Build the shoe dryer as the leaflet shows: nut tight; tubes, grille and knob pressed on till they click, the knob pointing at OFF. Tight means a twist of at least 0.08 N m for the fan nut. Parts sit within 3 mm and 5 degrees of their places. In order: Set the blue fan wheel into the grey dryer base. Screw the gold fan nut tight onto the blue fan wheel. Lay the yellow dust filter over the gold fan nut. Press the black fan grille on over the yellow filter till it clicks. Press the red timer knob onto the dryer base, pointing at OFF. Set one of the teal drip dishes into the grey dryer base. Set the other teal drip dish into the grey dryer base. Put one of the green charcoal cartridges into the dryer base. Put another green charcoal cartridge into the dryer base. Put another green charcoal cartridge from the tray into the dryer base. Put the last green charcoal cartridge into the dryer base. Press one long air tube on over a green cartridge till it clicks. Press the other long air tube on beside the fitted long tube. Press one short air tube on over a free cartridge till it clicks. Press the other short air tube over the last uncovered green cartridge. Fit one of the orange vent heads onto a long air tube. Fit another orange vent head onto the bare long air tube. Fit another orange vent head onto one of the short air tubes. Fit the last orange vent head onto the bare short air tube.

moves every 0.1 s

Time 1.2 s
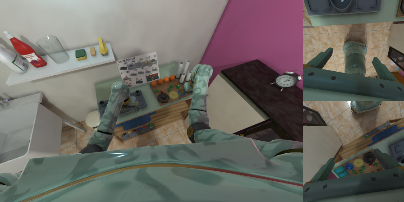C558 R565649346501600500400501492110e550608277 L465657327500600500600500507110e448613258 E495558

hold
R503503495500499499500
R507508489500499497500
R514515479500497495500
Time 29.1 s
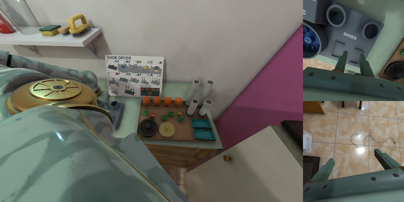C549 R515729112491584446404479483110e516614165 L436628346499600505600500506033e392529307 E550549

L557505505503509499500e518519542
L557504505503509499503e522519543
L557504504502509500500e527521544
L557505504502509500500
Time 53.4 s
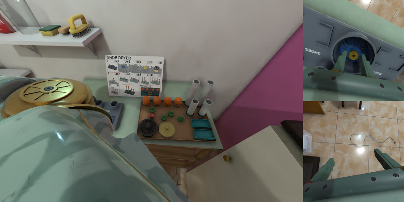C549 R514729112491584446404479483110e516614165 L395637343500600502402500482036e386534288 E550549

L500500500500444499500
L501500500500443499500e503491509
L501500500500443500500
L500500500500443500500e503491509
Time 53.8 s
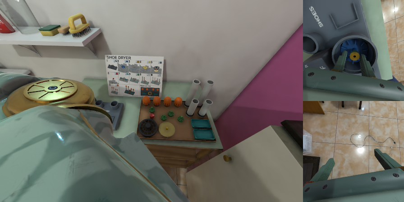C549 R515728112491584446404479483110e516614165 L395637343500600502446501416036e387530292 E550549

L500500499500443500500
L500500499500443499500
L501499500500443499500e505490511
L500499500500443500500
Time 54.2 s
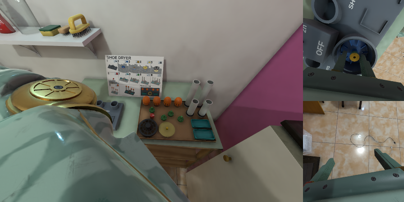C549 R515728112491584446404479483110e516614165 L395637343500600502524502403036e389526297 E550549

L500500500500443500500
L500500499500443499500e506490513
L500500499500443499500
L500500499500443500500
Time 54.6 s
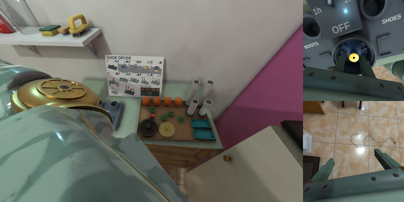C549 R515729112491584446404479483110e516614165 L395637343500600502588501452036e392521303 E550549

L500500500500443500500
L500500500500443500500e509492515
L500500499500443499500
L500499499500443499500
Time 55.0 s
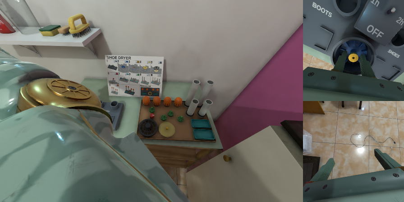C549 R515729112491584446404479483110e516614165 L395637343500600502595500531036e396518310 E550549

L500499500500443500500
L500500500500443500500
L500500500500444500500
L500500499500444500500
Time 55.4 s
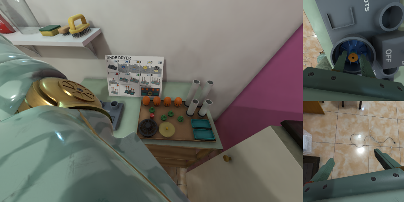C549 R515729112491584446404479483110e516614165 L395637343500600502542499591036e401515317 E550549

L500499499500443500500
L500500500501455500500
L500500500501478500500e500500500
hold
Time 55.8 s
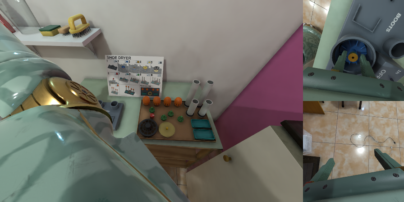C549 R515729112491584446404479483110e516614165 L395637343499600502482498598036e404514321 E550549

L500499500500500500500
L500499500500500500485
hold
hold
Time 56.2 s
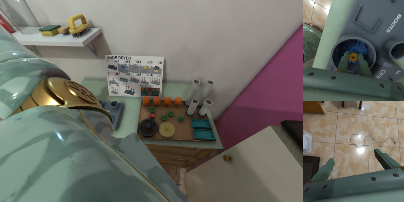C549 R515729112491584446404479483110e516614165 L395637343499600502482498598024e404514320 E550549

L500500501
L500500501500512500500
L500500501500533500496
L500500501500548500500
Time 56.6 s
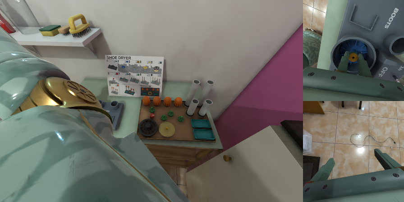C549 R515729112491584446404479483110e516614165 L395637343500600502502498600024e403514319 E550549

L501500501500554500500
L501500501500554500500
L501500501500554500500
L501500501500553500500
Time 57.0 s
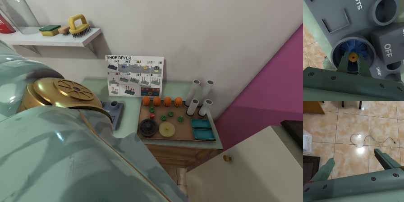C549 R515729112491584446404479483110e516614165 L395637343500600502571499570024e398516313 E550549

L500500501500553500500
L500499501500553500500
L500499501500554501500
L500499501501554501500
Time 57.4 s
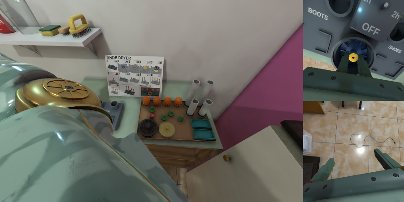C549 R515729112491584446404479483110e516614165 L395637343500600501600500501024e394520306 E550549

L500499501501553500500e491510483
L499499501500553500500
L499499501500554501500
L499499501501554501500e493511485
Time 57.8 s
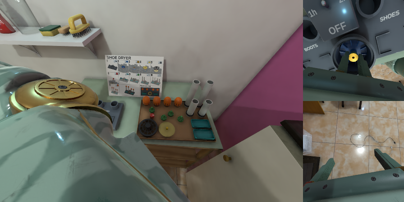C549 R515729112491584446404479483110e516614166 L395637343500600501572501431024e390524300 E550549

L499499502501553500500
L498499502501553500500
L498499502501554501500e495511487
L498499503501554501500
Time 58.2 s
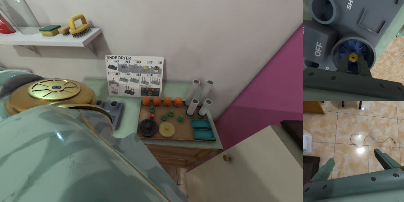C549 R514729112491584446404479483110e516614166 L395637342500600501503501400024e388528295 E550549

L498499503501553501500
L498499504501553501500e497509490
L498499504501553501500e497511489
L498498504502554501500e497510489
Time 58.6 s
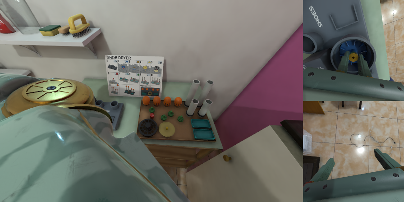C549 R514728112491584446404479483110e515614166 L395637342500600500433500426024e386532291 E550549

L498498504502554500500e499504496
L499498505501554500500e500499500
L499498505501553501500
L499498505502542501500
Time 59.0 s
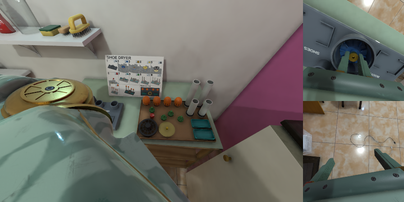C549 R514728112491584446404479483110e516614166 L395637342500600500400500494024e386534289 E550549

L499498505502521500500
L500498505502506500500
hold
hold
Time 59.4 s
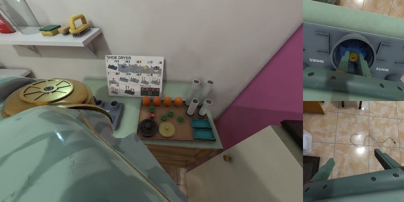C549 R515728112491584446404479483110e516614166 L395637342500600501401500514024e386534289 E550549

L500500501500500500500
hold
hold
hold
L500500500500500500500
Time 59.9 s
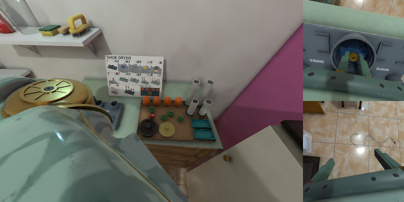C549 R515728112491584446404479483110e516614166 L395637342500600500401500514024e386534289 E550549

hold
hold
hold
L500500500500500500512
hold
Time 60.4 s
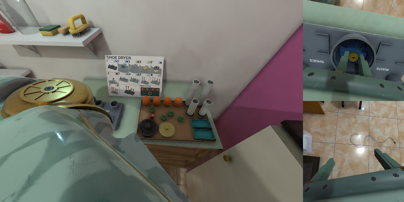C549 R515728112491584446404479483110e516614165 L395637342500600501401500515036e386534288 E550549

hold
hold
L500499501500497500500
L500499504501490500500
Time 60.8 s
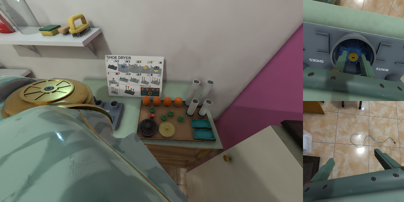C549 R515728112491584446404479483110e516614165 L395637342500600501401500512036e386534289 E550549

L500499505502481500500
L500499504501465500500e501495505
L500499501500451500500e502493507
L500500500500444499500
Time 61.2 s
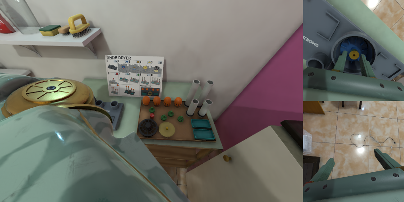C549 R515728112491584446404479483110e516614165 L395637343500600502409500458036e387532291 E550549

L501500499500443499500
L500500500500443500500e504488511
L500499500500443500500
L500500500500443499500
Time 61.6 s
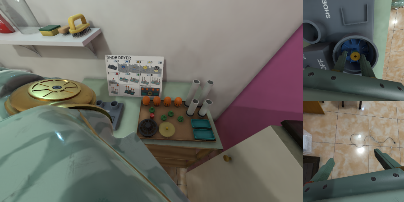C549 R515728112491584446404479483110e516614165 L395637343500600502469502405036e388527296 E550549

L500500499500443499500e505490511
L500500499500443500500
L500499499500443500500e506490512
L500500499500443499500
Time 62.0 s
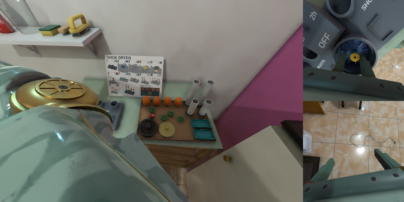C549 R514728112491584446404479483110e516614165 L395637343500600502548502413036e391523301 E550549

L500500500500443499500
L500500500500443500500
L500500500500443500500
L500500499500443499500
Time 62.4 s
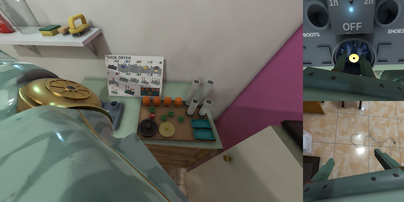C549 R514728112491584446404479483110e516614165 L395637343499600502597501476036e395518308 E550549

L500499499500444499500
L500499499500443500500
L500500499500443500500
L500500500500443499500
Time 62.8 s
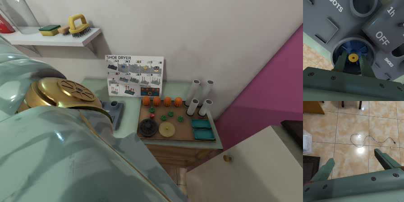C549 R514728112491584446404479483110e516614165 L395637343499600502584500555036e400515316 E550549

L500500500500444499500
L500500500500444500500
L500500500500443500500e506498508
L500500500500443500500e502499502
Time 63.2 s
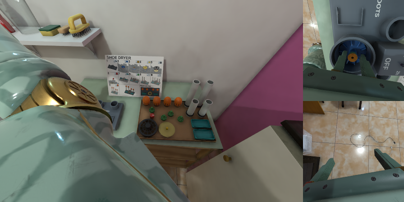C549 R514728112491584446404479483110e516614165 L395637343500600501517499599036e404514320 E550549

L500499500501449500500e499500499
L500499499501469500500
L500499500500488500500
hold
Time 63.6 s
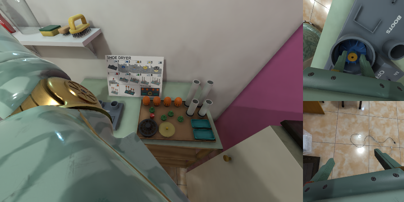C549 R515729112491584446404479483110e516614165 L395637344499600502478498598036e404514321 E550549

L500500500500500500484
hold
hold
hold
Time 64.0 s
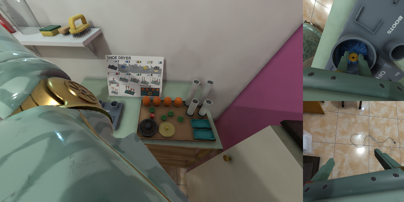C549 R515729112491584446404479483110e516614166 L395637343500600501479499598025e404514321 E550549

L500499502501506500500
L500499502500524500490
L500499502500543500500
L500499502501553500500
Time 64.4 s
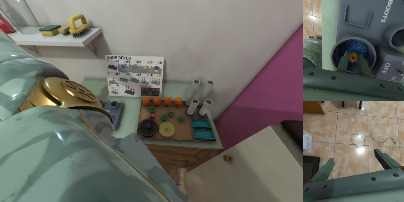C549 R515729112491584446404479483110e516614165 L395637343499600501519499598025e402515319 E550549

L500499502501555500500
L500499502500554500500
L500499502500554500500
L500499502501555500500
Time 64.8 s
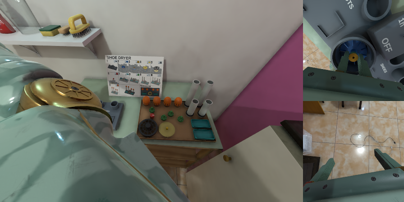C549 R515729112491584446404479483110e516614165 L395637343500600501582499557025e397517312 E550549

L500499502501555500500
L500499502500555500500
L500499502501555500500
L500499502501555500500e490511482
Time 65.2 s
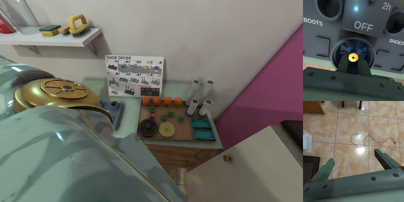C549 R515729112491584446404479483110e516614165 L395637343500600501598500483025e393521305 E550549

L499499502501555501500
L499499503501555501500e492511483
L499498503501554501500
L499498503501555501500
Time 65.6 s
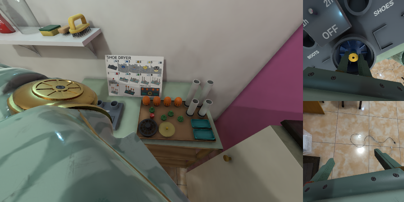C549 R515728112491584446404479483110e516614166 L395637343500600501558501419025e390525299 E550549

L498498503501555501500e494510486
L498498504501555501500
L498498504501555500500
L498498504501555500500e496510488
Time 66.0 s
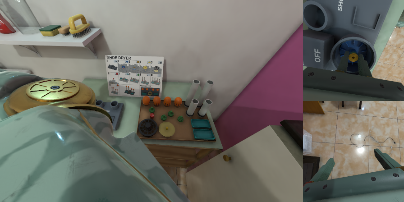C549 R515729112491584446404479483110e516614166 L395638342501600500485500401025e388529295 E550549

L498498505502552501500e496511488
L499498505502539501500e497508491
L501498504502526500493
L501500500500497500500
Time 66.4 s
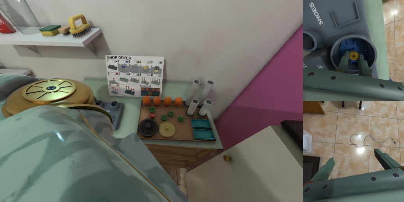C549 R515729112491584446404480483110e516614165 L395637343500600501441501419025e387532291 E550549

L501500500
hold
hold
hold
L501500501500506500500
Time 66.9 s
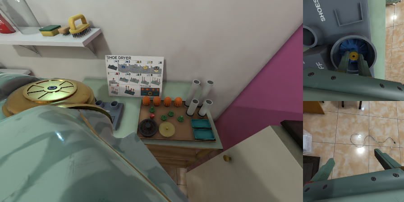C549 R515729112491584446404479483110e516614165 L395637343499600501451500413024e387531292 E550549

L501500501500512500500
L501500501500515500504
L500500500500495500500
hold
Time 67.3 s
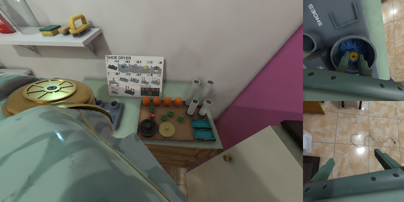C549 R515729112491584446404479483110e516614166 L395637343499600500444500417024e387531292 E550549

hold
hold
hold
L500500500500500500514
hold
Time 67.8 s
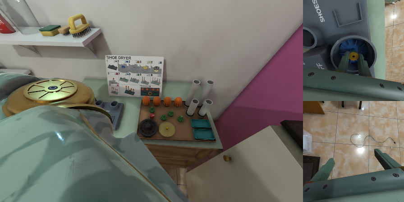C549 R515729112491584446404479483110e516614165 L395638342499600500449500414033e387531292 E550549

hold
hold
L500495500
L500486500
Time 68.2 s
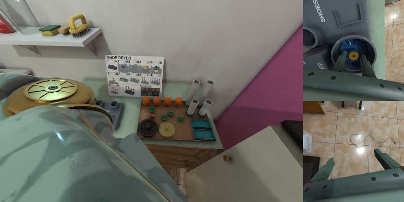C549 R515729112491584446404479483110e516614165 L395636342499600500449500414038e387531292 E550549

L504477499500499500500e501487490
L511470498500496500500e502481490
L523474497500492500500e504479496
L538487495500486500500e505483508
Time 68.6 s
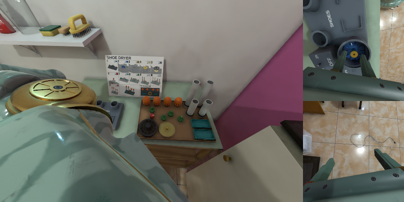C549 R515729112491584446404479483110e516614166 L401626342499600501456500410038e388523289 E550549

L548499494500483500500e506491518
L551504494499481500500e506496524
L551506493500481499500e506502526
L550507493500481499500e506506527
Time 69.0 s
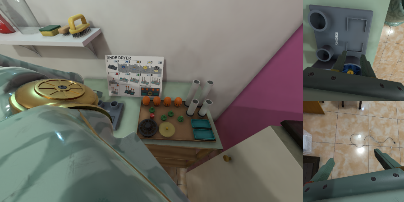C549 R515729112491584446404479483110e516614165 L422628339499600500481500402038e391521298 E550549

L550506493500481500500e506511529
L550506494500481500500e508517531
L550506494500481500497
L550507493500481500500
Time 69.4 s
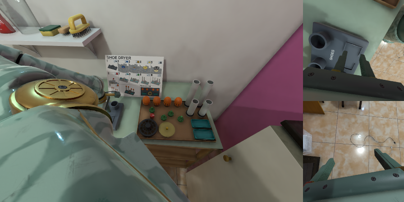C549 R515729112491584446404479483110e516614165 L443630336499600500508500400035e394527311 E550549

L550506493500481500500
L550506493500481499500
L550506494500481499500
L550506494500481500500
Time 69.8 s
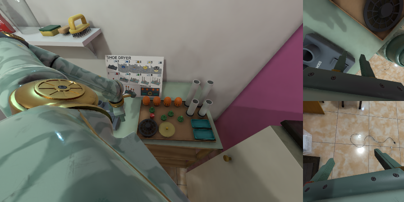C549 R515729112491584446404479483110e516614165 L464633334500600500534500406035e403536328 E550549

L550506494500481500500
L550507493500481500500
L550507494500481500500
L550506494500481500500
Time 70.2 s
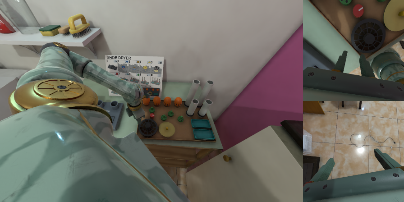C549 R515729112491584446404479483110e516614165 L485636331499600500558500418035e420548343 E550549

L550506494500481500500e549521525
L550506493500481500500
L550506494500481500497
L549506494500481499500
